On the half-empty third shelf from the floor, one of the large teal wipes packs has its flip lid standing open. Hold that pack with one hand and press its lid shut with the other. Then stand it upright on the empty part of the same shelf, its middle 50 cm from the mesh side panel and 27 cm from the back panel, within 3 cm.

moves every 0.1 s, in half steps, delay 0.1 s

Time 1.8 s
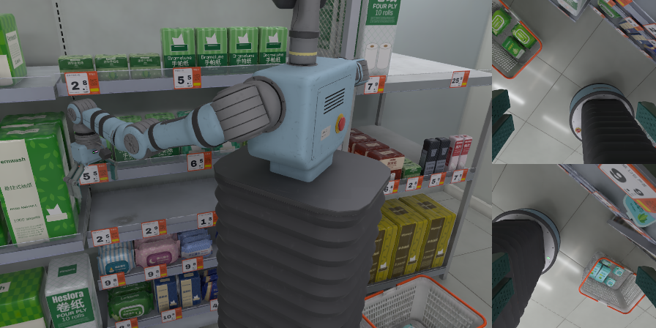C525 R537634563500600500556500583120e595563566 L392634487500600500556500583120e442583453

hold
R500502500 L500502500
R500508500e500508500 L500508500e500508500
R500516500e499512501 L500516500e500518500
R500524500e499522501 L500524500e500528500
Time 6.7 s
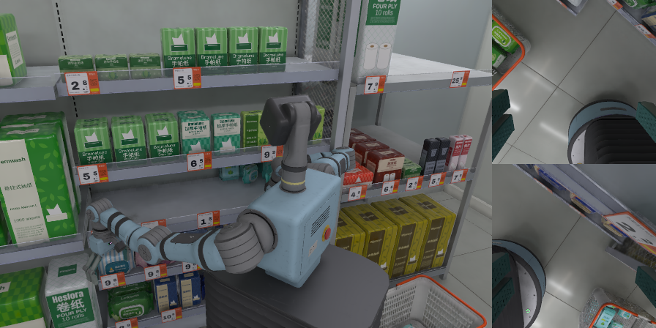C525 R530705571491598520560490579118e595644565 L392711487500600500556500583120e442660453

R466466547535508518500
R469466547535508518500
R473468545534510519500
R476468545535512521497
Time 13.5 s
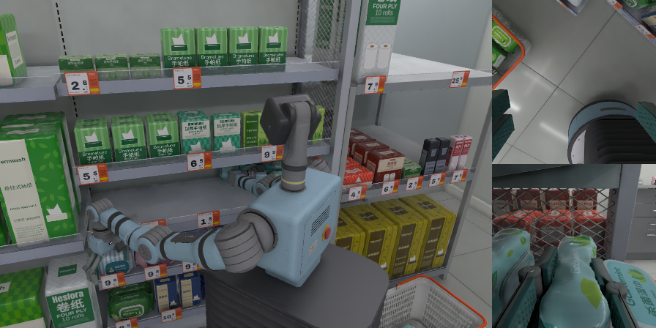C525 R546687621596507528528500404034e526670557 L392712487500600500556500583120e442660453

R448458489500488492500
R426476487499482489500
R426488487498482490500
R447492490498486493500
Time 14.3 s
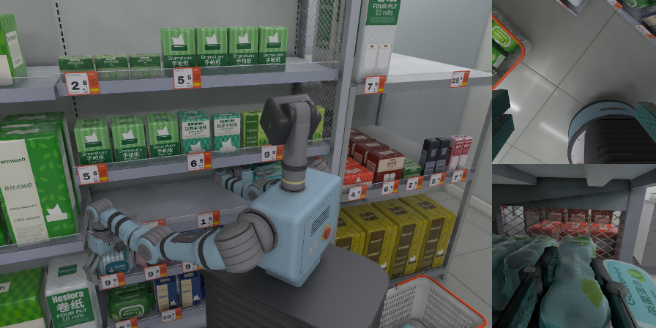C525 R528680618591501542542497409034e518671551 L392711487500600500556500583120e442660453

hold
hold
hold
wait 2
R476494494501494496500 L500500500500500500480
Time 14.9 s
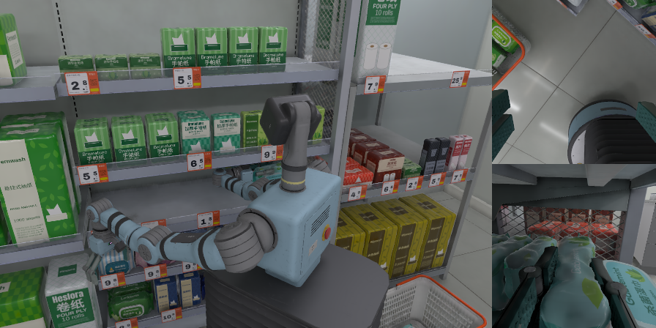C525 R528680618591501542542497409033e518671551 L392712487500600500556500583120e442660453

R448492489498486493500
R418488483497478492500 L500500497
R401484478498472490490
R392482476499468489500
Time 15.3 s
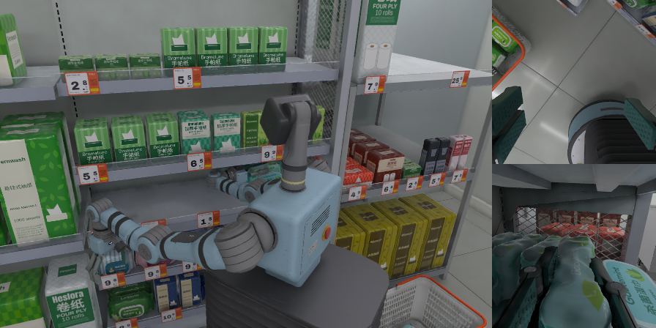C525 R516678616585498552552493415033e510669545 L392712487500600500556500583100e442660453

R391484475498464487500
R390482476498462487490
R395482479498464487500
R397480483499462486500
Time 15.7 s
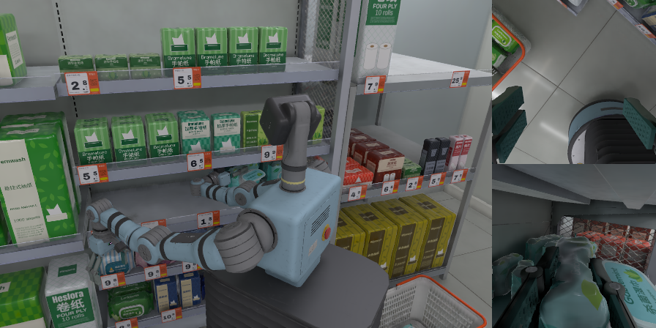C525 R492675610569493572571487431031e502666536 L392712487500600500556500583100e442660453

R402482487501462487500
R408482492502460486500
R416484500504462487500
R426486511505462488500
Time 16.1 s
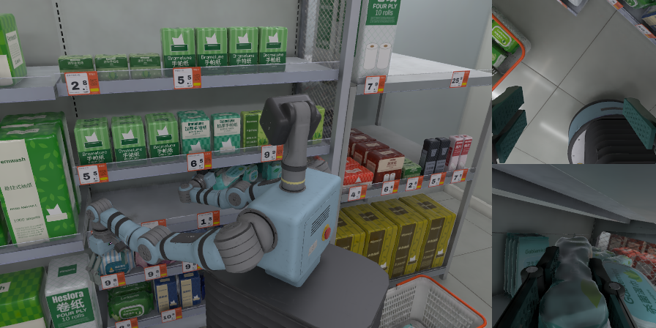C525 R474672608549488586584481450031e499665531 L392712487500600500556500583100e442660453

R433488523506460487500
R447490533508460485500
R460492539511462485500
R478496539513464485500
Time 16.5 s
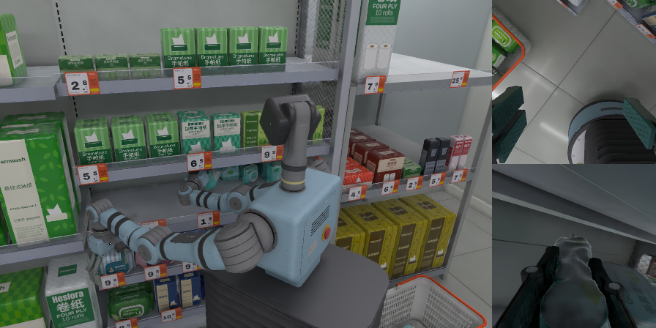C525 R459669613519481596593473476031e502671531 L392712487500600500556500583100e442660453

R493500534513464485500
R510504519515464484500
R521504503518464483500
R523504486518466483500
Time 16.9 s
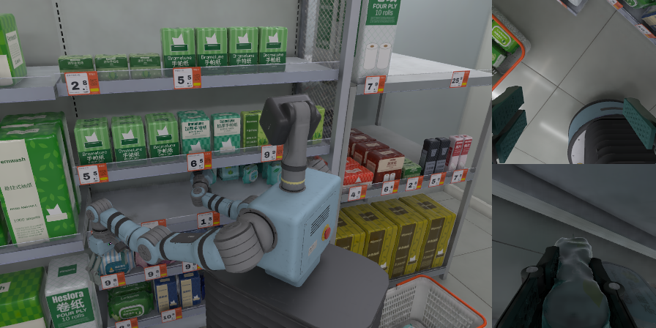C525 R457670619495474596594465495031e511681531 L392712487500600500556500583100e442660453

R518502474515466484500
R509504463512466484500
R502506453513466482500
R497508446513466482500
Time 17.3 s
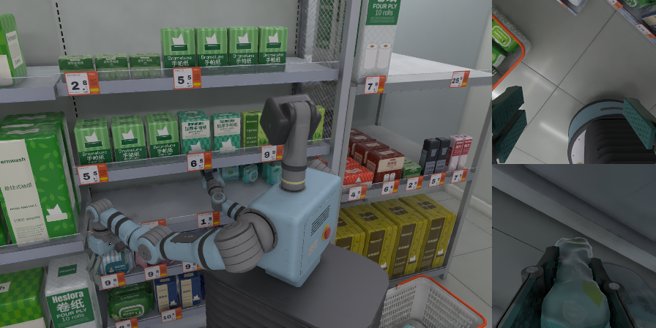C525 R461672614468468589588454515030e528695528 L392712487500600500556500583100e442660453

R493508442512466481500 L501496501
R488506441512466481500 L506488511508498497500
R484508434512466481500 L513478525515494492500
R482506433512466481500 L519466539522492487500
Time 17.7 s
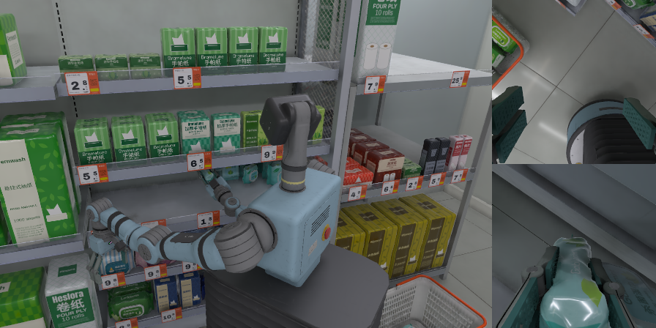C525 R459675602443469576574441532030e541701524 L393711488501600502556498583100e442660453

R479504433513466482500 L525458550527490484500
R479504430515466484500 L528452552532490483500
R476506428515466484500 L528450552533490481500
R476502425515464484500 L528450552533490481500
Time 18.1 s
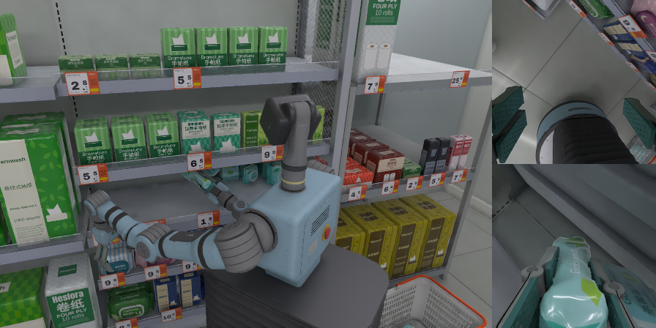C525 R454679586421473555554428543030e549703520 L398701499512596524547474584100e441658453

R477502423516464485500 L528448552533490481500
R479504425518464486500 L528446552531490480500
R479502425518464489500 L527446551531490480500
R479502425519462490500 L527446551531490480500
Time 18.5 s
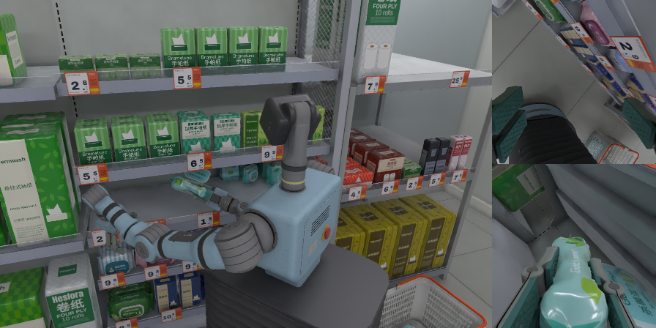C525 R449681570407478531535418546030e551704519 L404690511521586546536450579100e440657453

R482504427519464490500 L527446548531490480500
R483508426521464492500 L528442549534490480500
R483510426519464493500 L530442548533492481500
R486508426519462493500 L528442547531492480500
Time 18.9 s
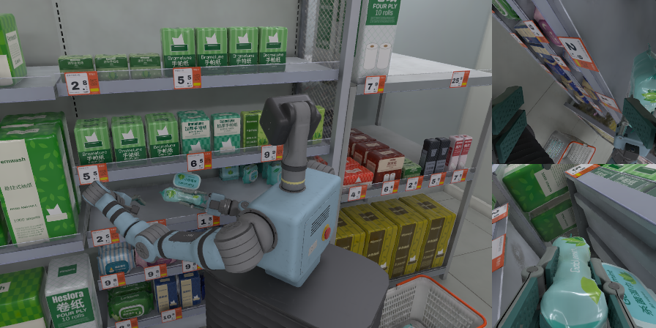C525 R445683556402482508519411542030e551704519 L409680520527573563524432569100e441658453

R488510427521462495500 L527442545533492478500
R489512428521464495500 L528440544533492478500
R491512430520464496500 L528438544533492478500
R493514430520462496500 L528438541531492477500
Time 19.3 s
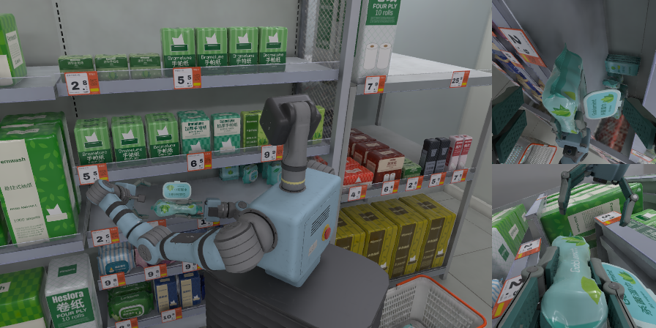C525 R442686541403488480506405532030e547703519 L415667530532553579509416553100e442660454

R495514434518464498500 L526442540530492479500
R497510446515470498500 L522450533526492483500
R498504463511478499500 L515464519519494488500
R499500480507488501500 L509480511
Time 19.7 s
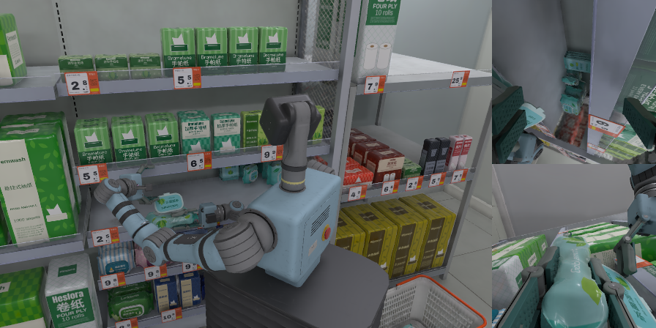C525 R441689527410494456496402521030e542702519 L420656539533531589494406535100e445663455

R498498493
hold
hold
R503496500501500501490
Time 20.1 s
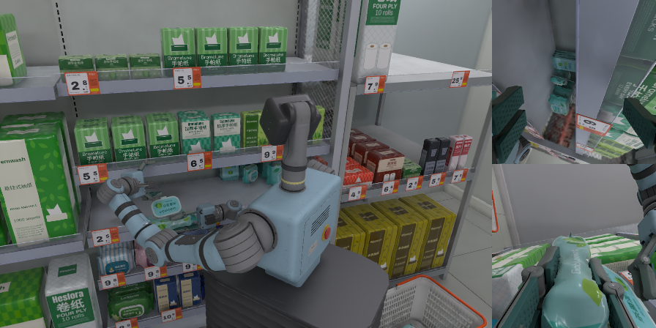C525 R441690524413496452495402518030e540702519 L421653540533526591491405531100e446664456

hold
R500498500500500503500 L506506505
L511518518
L517534534
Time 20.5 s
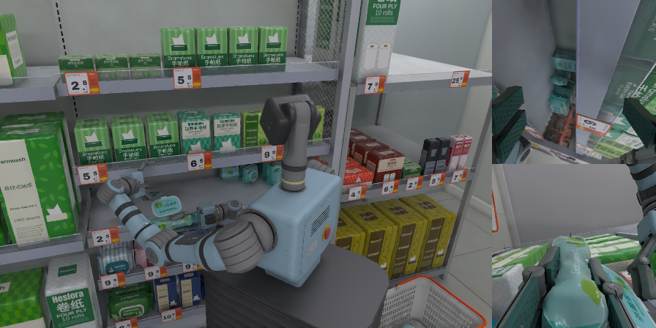C525 R441690524413496452495402517029e540702519 L421654541533526591491405530100e446664456

L524548548
L528558549
R501498501 L530572554
L527582545
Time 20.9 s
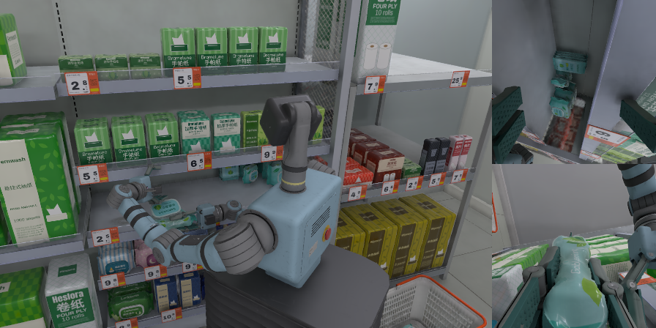C525 R441689523413495451496402517029e540702519 L425662548533524591491405528102e451666460

L521590524
L513568504
L505534491
hold
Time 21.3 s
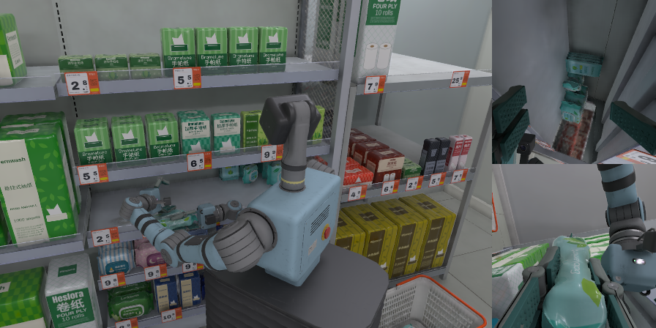C525 R441690525413495452495402518029e541702519 L430678554533526591491405530095e455670461

R500494500
R500494500
hold
hold
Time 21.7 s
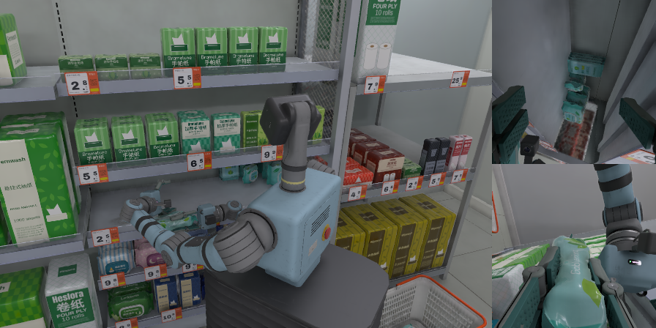C525 R441690524413495452495402519029e541702519 L430678554533526591491405530097e455670461

hold
hold
hold
hold
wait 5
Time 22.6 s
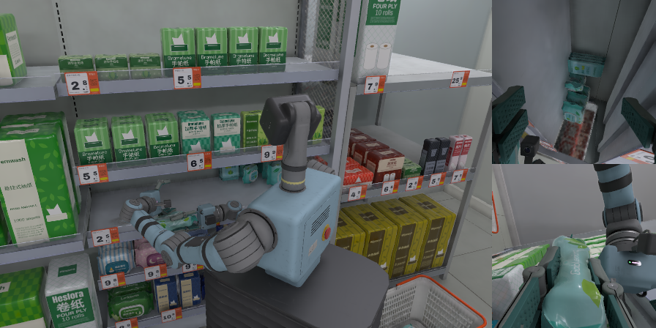C525 R441690524413495451495402519029e541702519 L430678554533526591491405530098e455670461

hold
hold
hold
hold
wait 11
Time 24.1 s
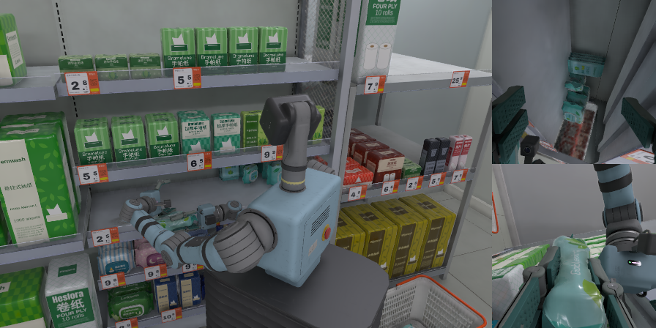C525 R441690524413495451495402519028e541702519 L430678554533526591491405530097e455670461

hold
hold
hold
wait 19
L499484499
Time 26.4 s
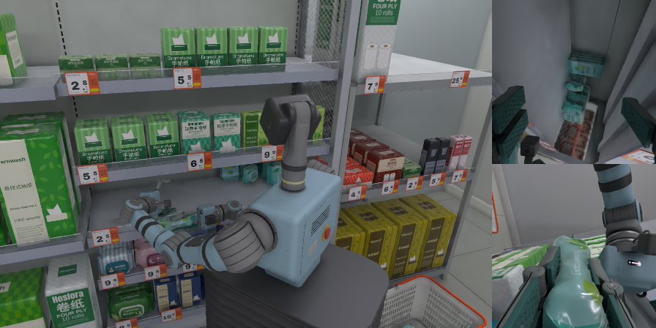C525 R441690524413495451495402518028e540702519 L430678554533526591491405530098e455670461

L496460499
L487436491
R500496503 L479424478
R504492517496500499500 L471416458
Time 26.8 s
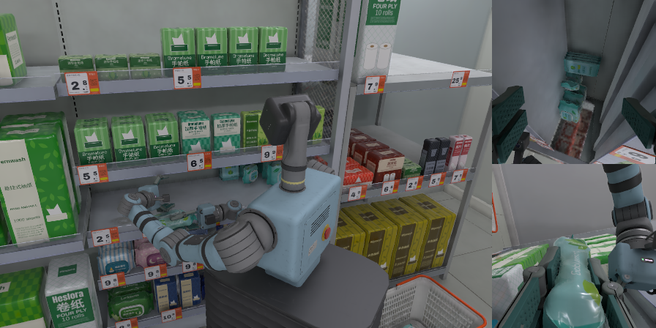C525 R441690525413495451495402518028e540702519 L428672553533528590491406533092e453667461

R507484534487500494500 L466416440
R511478553478502488500 L473444441
R512478570471502487500 L482466460
R514478577469504486500 L490484481
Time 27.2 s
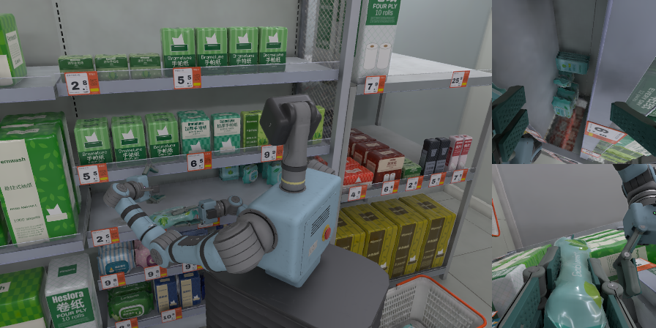C525 R442688532413496452490404527028e541700526 L423658542532527591491405531097e448666457

R514478574469504486500 L498494493
R515482570469504483500
R518484567469504483500
R519488566468504485500
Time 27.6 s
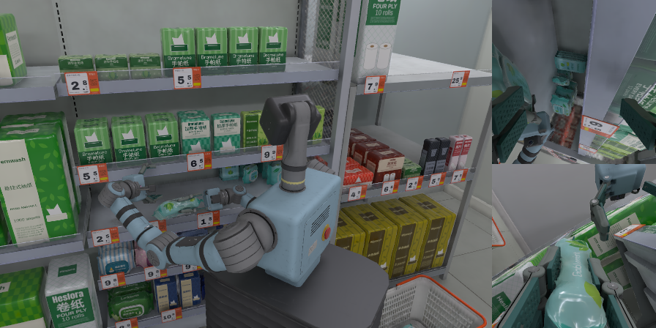C525 R445684548411496454479416549028e543695538 L421656540533526591491405531099e447666455

R519492563469504486500
R520496561471506485500
R523498561469506483500
R524498560469506483500
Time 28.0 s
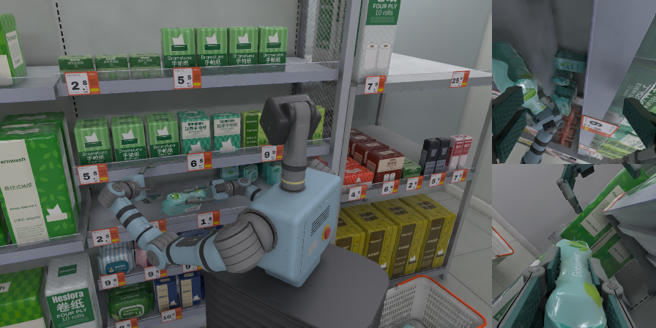C525 R450683562410497457470433568028e546690546 L421656540533526591491405531100e447666455

R526498558469506483500
R526498555469506483500
R527496554469506483500
R528498555468506485500
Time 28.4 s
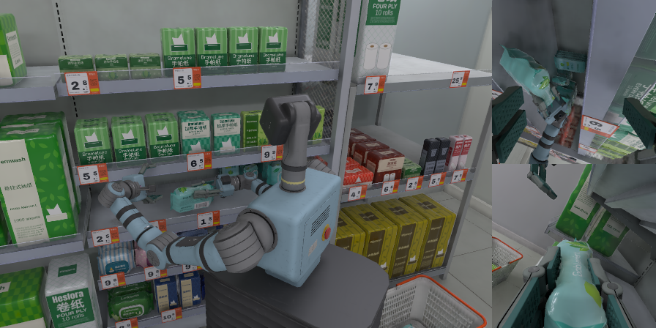C525 R455682575408499461465455582028e549686553 L421656540533526591491405531100e447666455

R530498554468506485500
R530498551471506485500
R530498551469508483500
R528504544469508486500
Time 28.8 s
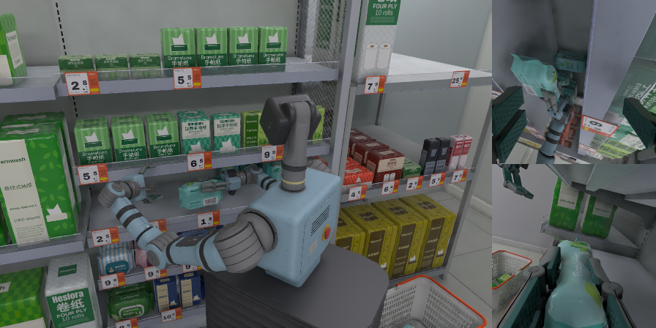C525 R461682587406502465465481592028e550680558 L421656540533526591491405531100e447666455

R523512537471506487500
R514522520477502490500
R505528507484502494500
R500524500490502496500
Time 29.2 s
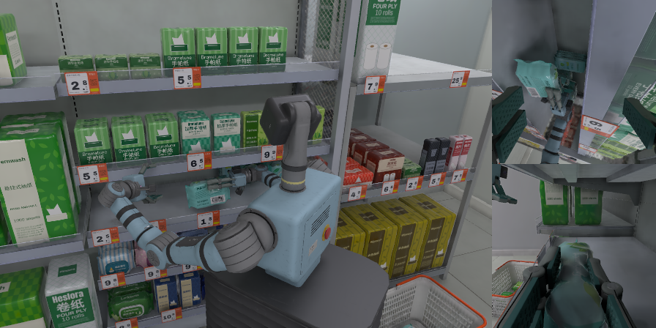C525 R466685595406504467467504594028e550676561 L422656540533526591491405531100e447666455

R500516497494500497500
R500508497499498499490
hold
hold
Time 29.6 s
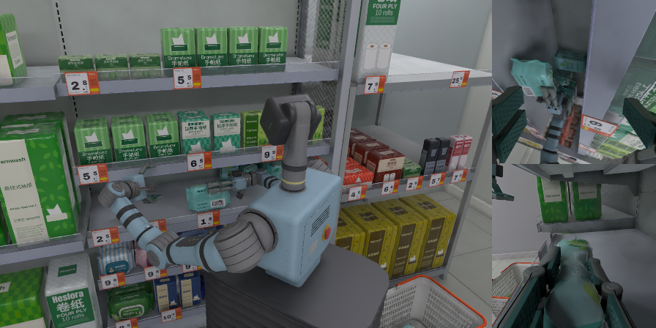C525 R466689595406504467468509594027e548676561 L422656540533526591491405530100e447666455

hold
hold
hold
hold
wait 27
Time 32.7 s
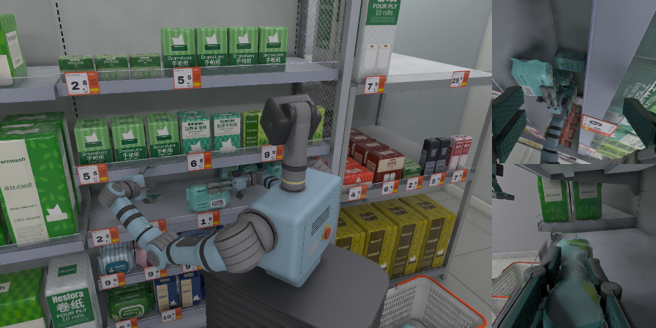C525 R466690595406504467468509594027e548676561 L422656540533526591491405530100e447666455

hold
hold
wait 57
R500492500503500500500
R499486501506500503500
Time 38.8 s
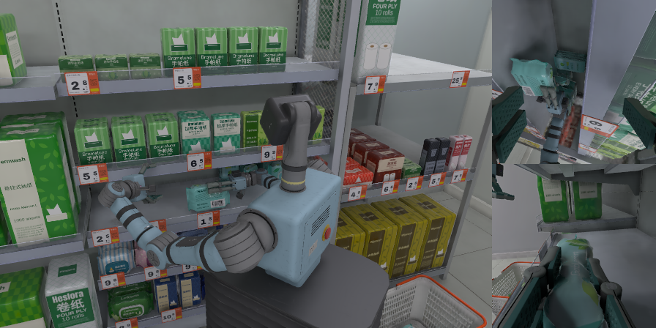C525 R466689595406505467468509594027e549676561 L422656540533526591491405530100e447666455

R497488506512500505500
R497494506514500505500
R499500504510502504500
R499504501506502503500
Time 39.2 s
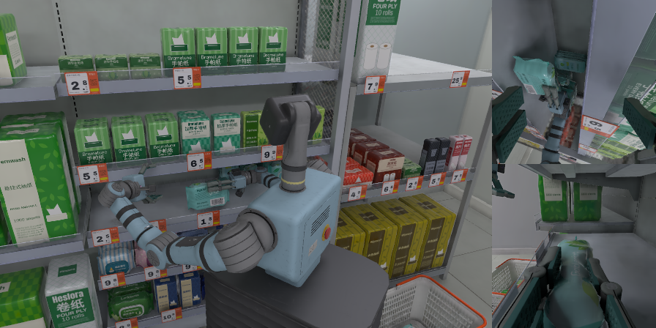C525 R466688596406505468468500595027e548676561 L421656540533526591491405531100e447666455

R499506501
R500504500
R500502500
hold
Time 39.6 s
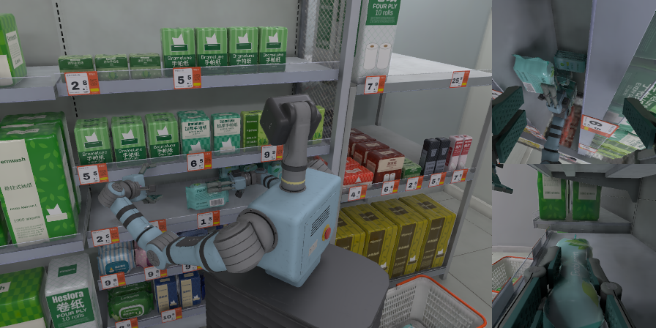C525 R466689596405505468468498595027e547675561 L422656540533526591491405530100e447666455

hold
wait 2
R500500500500500500525
hold
hold
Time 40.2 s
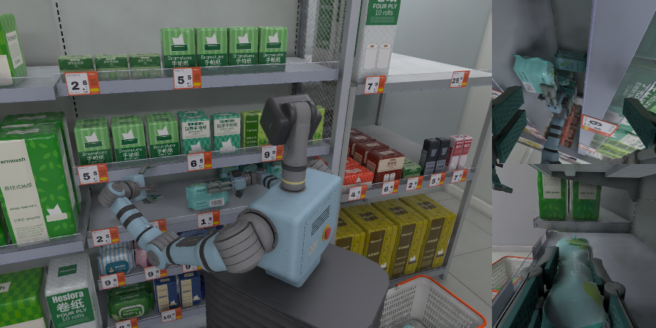C525 R466689596405505468468498595038e547675562 L422656540533526591491405530100e447666455

hold
R500500500500500500524
hold
hold
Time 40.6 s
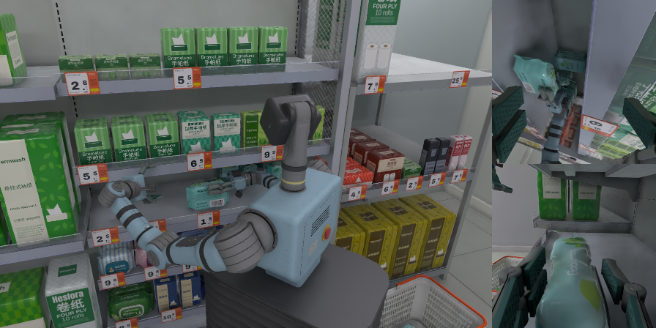C525 R466690596405505468468498595067e547675562 L422656540533526591491405530100e447666455

hold
hold
hold
hold
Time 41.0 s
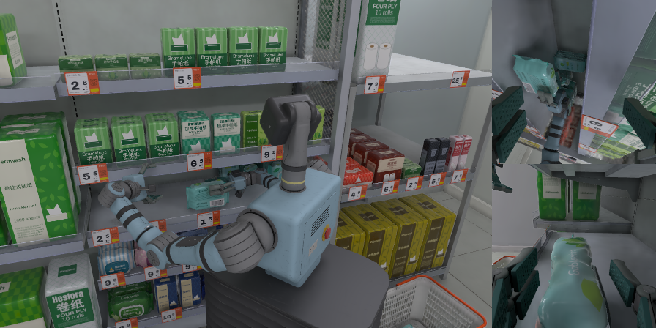C525 R466690596405505468468498595076e547675562 L422656540533526591491405530100e447666455

hold
R506490500501500499508
R511480502501500499517
R519466506499500499500
R526458507
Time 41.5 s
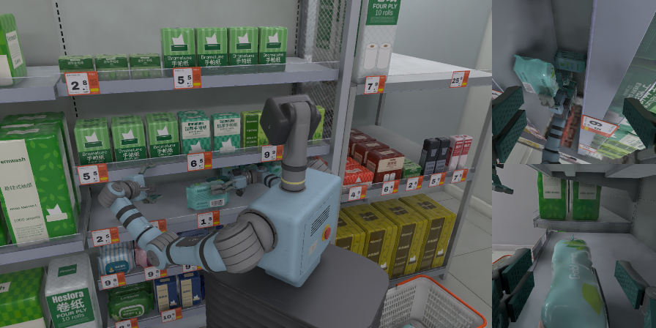C525 R467687596405506468468498595092e549676562 L422656540533526591491405530100e447666455

R536454511499498499500
R546458514
R560470517500500500500
R572484516
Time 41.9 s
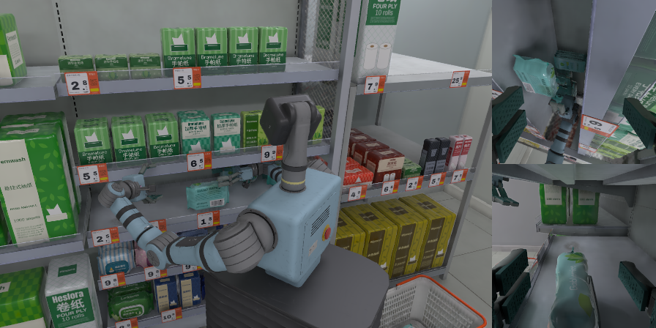C525 R476678599405507468468500595093e560672565 L421656540533526591491405530100e447666455

R583494515
R590498514
R596498513
R593500513
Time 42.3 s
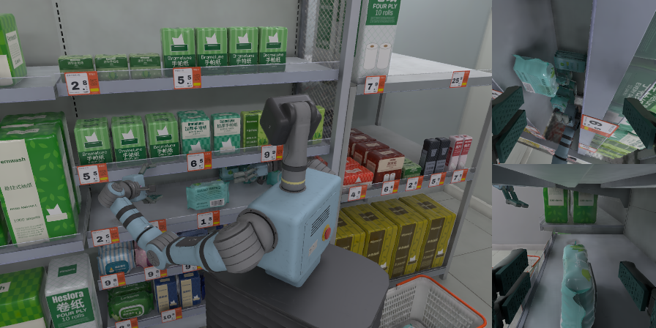C525 R492676603405507469469500595093e570669565 L422656540533526591491405530100e447666455

R579500511
R554500506
R527500503
R510500501
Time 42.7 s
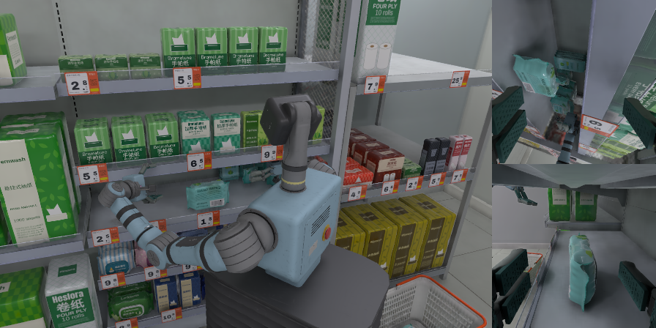C525 R509676605405507469469500595093e579664566 L422656540533526591491405530100e447666455

hold
hold
hold
hold
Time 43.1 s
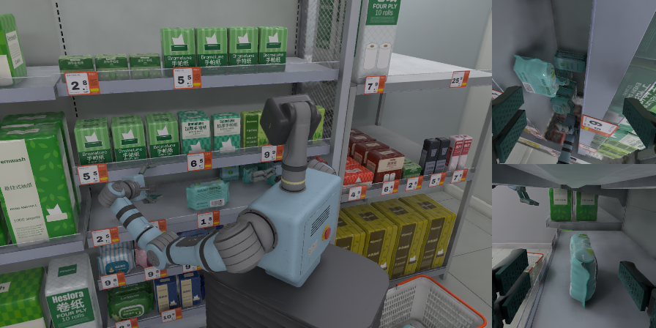C525 R509676605405507468468500595093e579664566 L422656540533526591491405530100e447666455

hold
hold
hold
hold
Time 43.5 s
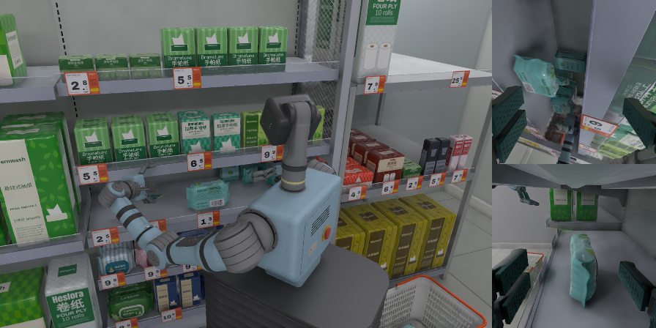C525 R509676605405507468468500595093e579664566 L422656540533526591491405530100e447666455

hold
hold
hold
hold
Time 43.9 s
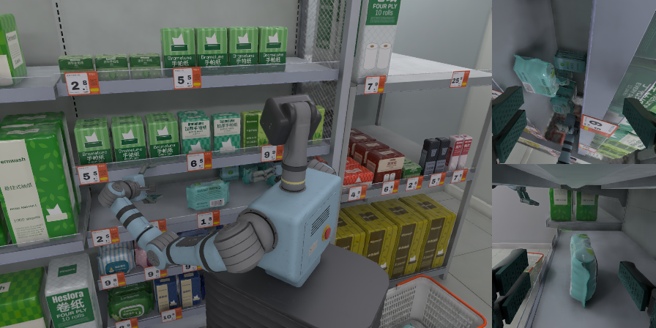C525 R509676605405507468468500595093e579664566 L422656540533526591491405530100e447666455

done
